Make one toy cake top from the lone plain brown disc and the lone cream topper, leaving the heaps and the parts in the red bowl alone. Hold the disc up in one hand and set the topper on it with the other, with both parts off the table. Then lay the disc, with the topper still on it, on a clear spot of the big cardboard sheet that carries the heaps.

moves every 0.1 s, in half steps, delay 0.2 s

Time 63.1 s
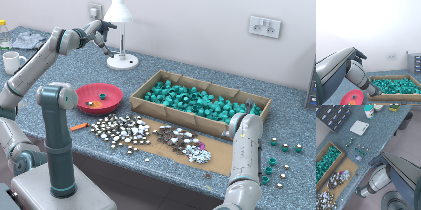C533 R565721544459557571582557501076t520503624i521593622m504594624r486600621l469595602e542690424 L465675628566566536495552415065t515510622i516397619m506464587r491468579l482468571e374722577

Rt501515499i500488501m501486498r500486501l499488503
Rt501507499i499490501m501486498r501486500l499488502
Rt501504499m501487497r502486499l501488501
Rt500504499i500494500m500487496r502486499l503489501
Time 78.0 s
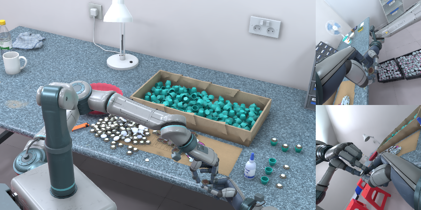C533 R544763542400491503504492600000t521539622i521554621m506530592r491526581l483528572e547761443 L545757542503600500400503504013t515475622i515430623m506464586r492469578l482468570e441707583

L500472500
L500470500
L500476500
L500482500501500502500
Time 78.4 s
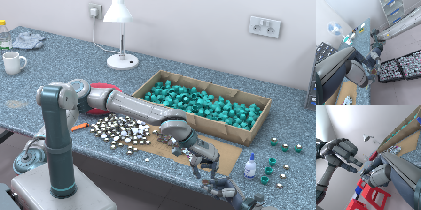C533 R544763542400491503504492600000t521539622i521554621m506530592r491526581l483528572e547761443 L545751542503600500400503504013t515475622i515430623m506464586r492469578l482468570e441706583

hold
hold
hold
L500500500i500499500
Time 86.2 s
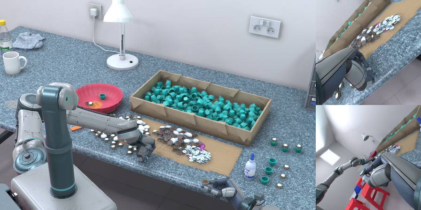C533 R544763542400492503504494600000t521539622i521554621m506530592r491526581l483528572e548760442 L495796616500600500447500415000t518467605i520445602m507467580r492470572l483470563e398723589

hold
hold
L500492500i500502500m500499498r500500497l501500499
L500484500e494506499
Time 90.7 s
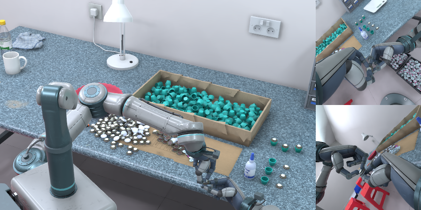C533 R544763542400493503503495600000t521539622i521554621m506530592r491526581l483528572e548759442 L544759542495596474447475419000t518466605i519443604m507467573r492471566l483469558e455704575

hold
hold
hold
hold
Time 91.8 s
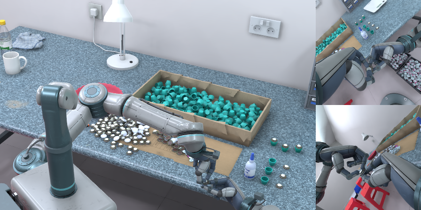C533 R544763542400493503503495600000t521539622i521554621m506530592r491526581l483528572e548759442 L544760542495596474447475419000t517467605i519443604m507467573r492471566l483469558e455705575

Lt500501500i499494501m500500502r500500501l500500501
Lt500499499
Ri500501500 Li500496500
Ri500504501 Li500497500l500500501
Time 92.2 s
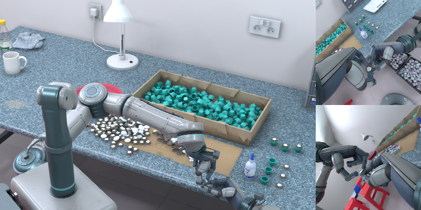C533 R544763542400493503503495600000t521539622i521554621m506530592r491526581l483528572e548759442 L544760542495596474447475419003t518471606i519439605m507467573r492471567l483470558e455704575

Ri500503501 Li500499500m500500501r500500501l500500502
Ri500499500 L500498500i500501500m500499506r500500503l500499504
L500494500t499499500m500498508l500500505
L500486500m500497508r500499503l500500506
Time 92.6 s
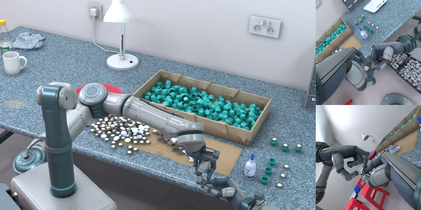C533 R544763542400493503503495600000t521539622i521556621m506530592r491526581l483528572e548759442 L544760542495596474447475419004t518469604i518434605m507467575r492471568l483470559e455704575

L500478500m500498506r500499503l500499507
L500472500r500499503
L500468500m500499502r499499503l500498504
L500468500m500499502r499499503l500499502
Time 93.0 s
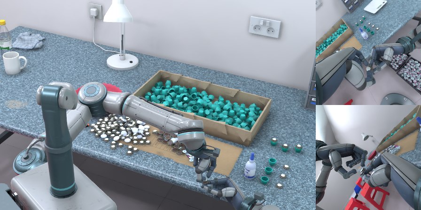C533 R544763542400493503503495600000t521539622i521554621m506530592r491526581l483528572e548759442 L544757542495596474447475419003t517469604i519436605m507465584r492470573l482469566e454703574

L502474499l500499502
L500486500
L500494500
hold
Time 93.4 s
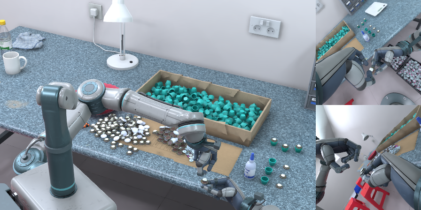C533 R544763542400493503503495600000t521539622i521554621m506530592r491526581l483528572e548759442 L544750542495596474446475419004t517468604i519436605m507464587r491469577l482468569e454700573

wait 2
Lt500501501i499498502
Lt501508507i498489510
Lt500523516i497475515
Lt500533516i498467511
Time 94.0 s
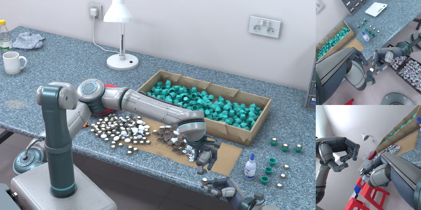C533 R544763542400493503503495600000t521539622i521554621m506530592r491526581l483528572e548759442 L544750542495596474447475419004t517468605i518435605m507463587r491469578l482468570e454700573

Lt498532510i499473503
Lt499520502i500485498
Lt500510500
Lt499504499
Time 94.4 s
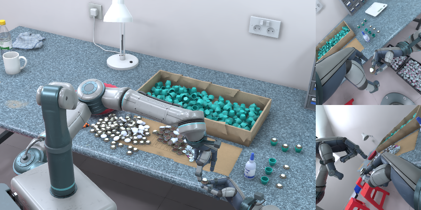C533 R544763542400493503503495600000t521539622i521554621m506530592r491526581l483528572e548759442 L544750542495596474447475419052t517500622i515402620m507463587r491469578l482468570e454700573

Lt498500500i500501500
L500500500500502500500t498488500i500511503
L500500500502506499500t499487500i500510503
L500502500505516496500t500489500e495512509
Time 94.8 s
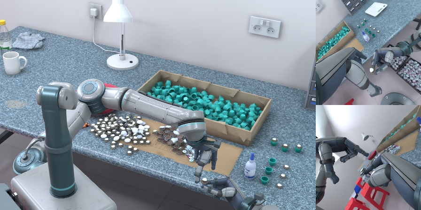C533 R544763542400493503503495600000t521539622i521554621m506530592r491526581l483528572e548759442 L544750542495596474447475419064t516509622i515397619m507463587r491469578l482468570e454700573

L500502500505526493500t500489500i500508502
L500504500507532492500t500489500i500511502
L500504500508532494500t500491500i500512501
L500504497508532494500t500494500i500512501
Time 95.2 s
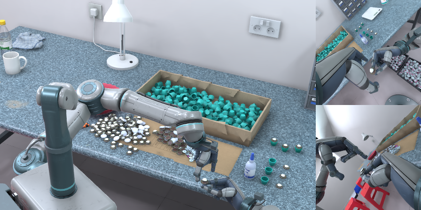C533 R544763542400493503503495600000t521539622i521554621m506530592r491526581l483528572e548760442 L544750542495597477437479425044t515495622i515408622m507463587r491469578l482468570e452702575

L500502497507532492500t500496500i500512500
L499502498507532492500t500496500i500510500
R500500500 L500502500507532492500t500495500
L500504500508534494500t500493500
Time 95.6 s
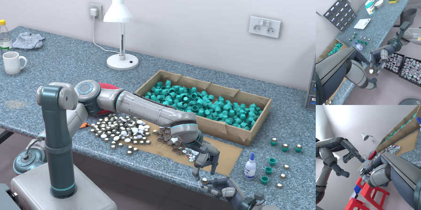C533 R544763542400493503504495600000t521539622i521554621m506530592r491526581l483528572e548760442 L544751542495599484420486442027t515485622i515424623m507463587r491469578l482468570e449704578

L500504500506532495500t500503500i500502500
L499502498505532493500t501495498i501510498m500501498r500501498l501500499
L499502498507532492500t500496500i500499500m499500500r500500501l501500501
L499504498507532492500t500490498i500505499m500501499r500500499l501500500
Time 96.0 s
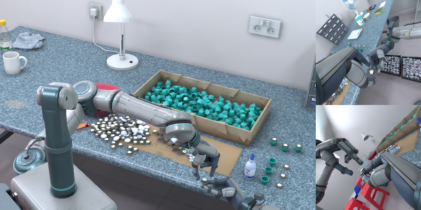C533 R544763542400493503503495600000t521539622i521554621m506530592r491526581l483528572e548760442 L544752542496599491407493463018t515480622i515430623m507463587r491469578l482468570e446706580

L500504500507532492500t501486497i501510498m500502496r500501496l501501497
L500504500508530494500t501484495i502516496l502501496
L500502500506526495500t499504502i499492501m500499502r500500501l500499502
L499500498503520495500t499509503l500499502
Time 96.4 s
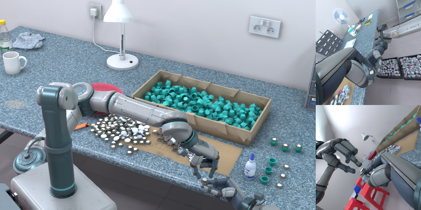C533 R544763542400493503504495600000t521539622i521554621m506530592r491526581l483528572e548760442 L544752542501600496401500487005t515472620i516437622m506465585r491469577l482468569e443709583

L499502498503514498500
Ll500499502
L501500502500502500500
Lt500501500
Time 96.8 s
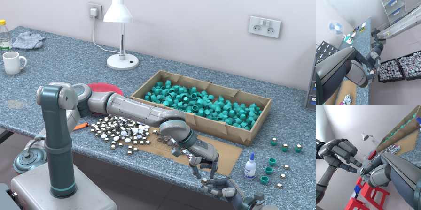C533 R544763542400493503503495600000t521539622i521554621m506530592r491526581l483528572e548760442 L544753542503600500400503503011t515474622i515431623m506464587r491469578l482468569e441711584

hold
hold
L500502500
R500500500503500500500 L500504500
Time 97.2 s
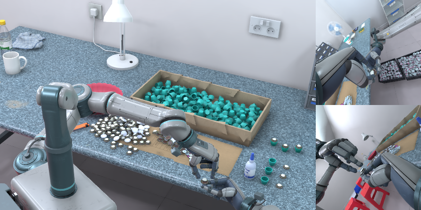C533 R544763542400493503503495600000t521539622i521554621m506530592r491526581l483528572e548760442 L544753542503600500400503504013t515475622i515430623m506464587r491469578l482467570e441711584

L500510500
R498500501506500501500 L498514501e498512504
R501500502506500501500 L498514501e498512504
L500514500e500510503
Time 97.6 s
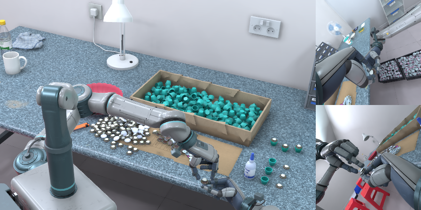C533 R544763542400493503504493600000t521539622i521554621m506530592r491526581l483528572e548760442 L544754542503600500400503504013t515475622i515430623m506464587r491469578l482467570e441711584

R500500500 L500512500
L500508500
hold
hold
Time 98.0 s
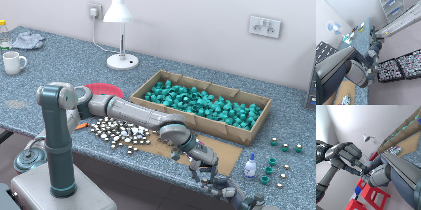C533 R544763542400492503504491600000t521539622i521554621m506530592r491526581l483528572e547760443 L544757542503600500400503504013t515475622i515430623m506464587r491469578l482467570e441714585

Lt500499500i500501500
Lt500495500i500505500
hold
Lt500495500i501505499
Lt500496500i501505499
Lt500496500i500503500
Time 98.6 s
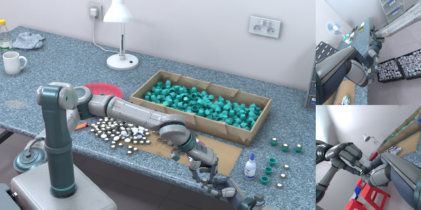C533 R544763542400492503504491600000t521539622i521554621m506530592r491526581l483528572e547760443 L544757543503600500400503504008t515472622i515434623m506464587r491469578l482467570e441714585

Lt501498499i500499500m500500499r500500499l501500500
Lm500501497r500500497l501501499
Lt500497499i500502500r500501497l501501498
Lm500501497r500501496
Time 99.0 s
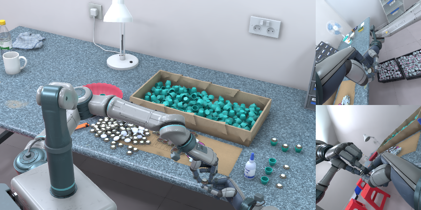C533 R544763542400492503504491600000t521539622i521554621m506530592r491526581l483528572e547760443 L544757543503600500400503504005t515470622i515435623m506464587r491469578l482467570e441714585

Lm500501498l501500499
Lt500498500l501500499
hold
Lm500500499
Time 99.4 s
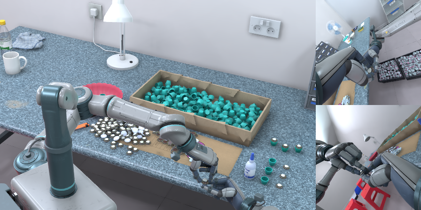C533 R544763542400492503504491600000t521539622i521554621m506530592r491526581l483528572e547760443 L544757543503600500400503504004t515469622i515435623m506465584r491470575l482469568e441714585

hold
L500496500
L500492500
L500488500
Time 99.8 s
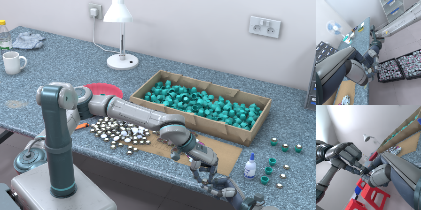C533 R544763542400492503504491600000t521539622i521554621m506530592r491526581l483528572e547760443 L544757543503600500400503504004t515469622i515435623m506465582r491470575l482469567e441714585

L500486500t500497499i500503499
L500486500
L500492500
hold
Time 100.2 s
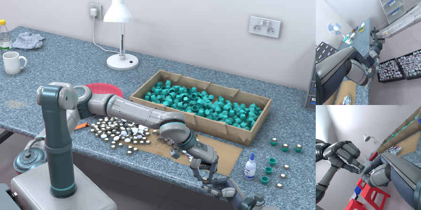C533 R544763542400492503504491600000t521539622i521554621m506530592r491526581l483528572e547760443 L544755543503600500400503504004t515469622i515435623m507465582r491470575l482469567e441713585

L500500500i500502500
hold
hold
L500500503500498500500
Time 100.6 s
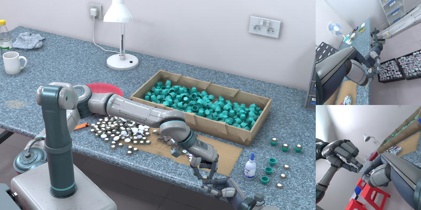C533 R544763542400492503504491600000t521539622i521554621m506530592r491526581l483528572e547760443 L544754542503600500400503504004t515469622i515435622m506465582r491470575l482469567e441712585

L496498508500496500500
L494496518500490500500
L489492529498482501500
L484490541498476501500
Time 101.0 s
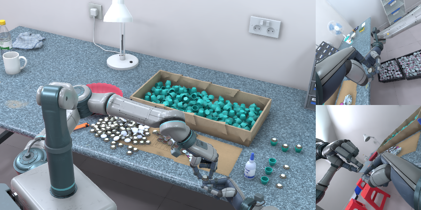C533 R544763542400492503504491600000t521539622i521554621m506530592r491526581l483528572e547760443 L544753543503600500400503502004t515469622i515435623m506465582r491470575l482469567e440712585

L480490552500470500500
L478492556500464500500
L477492559500464500500
L477494561500464500500
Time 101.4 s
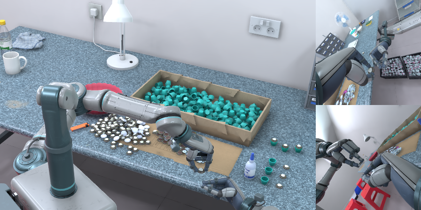C533 R544763542400492503504491600000t521539622i521554621m506530592r491526581l483528572e547760443 L540752552503600500401503485004t515469622i515435623m506465582r491470575l482469567e436710586

L477498561498464501500e474498505
L477498561498464501500e478500505
L479500560501464502500e481494502
L477500559501464502500e481494502
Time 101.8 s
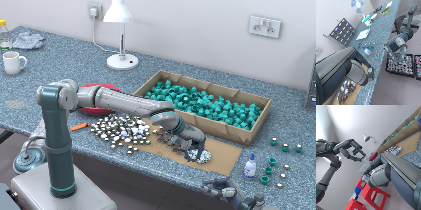C533 R544763542400492503504491600000t521539622i521554621m506530592r491526581l483528572e547760443 L535750564503600500409503459004t515469622i515435623m506465582r491470575l482469567e429708587

L477502559498464501500
L477504561498464501500
L477508559500464500500
L477508559501464502500
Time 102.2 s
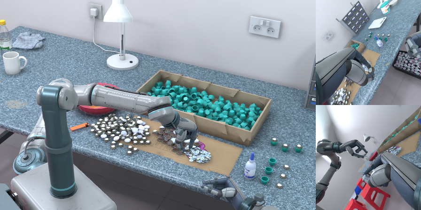C533 R544763542400492503504491600000t521539622i521554621m506530592r491526581l483528572e547760443 L530750578503600499424502435004t515469622i515435623m506465582r491470575l482469567e425708587

L477510559501464502500
L477514561500470500500
L475518568500478500500
L473522572500488500500
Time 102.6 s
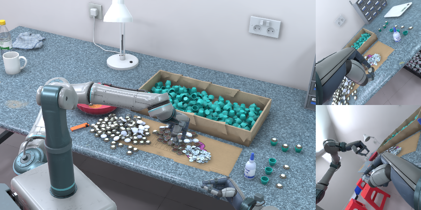C533 R544763542400492503504491600000t521539622i521554621m506530592r491526581l483528572e547760443 L525752590502600500444501417004t515469622i515435623m506465582r491470575l482469567e423707587

L471526573e469526509
L473532572e469530509
L473536572e472528507
L473542569e474526505
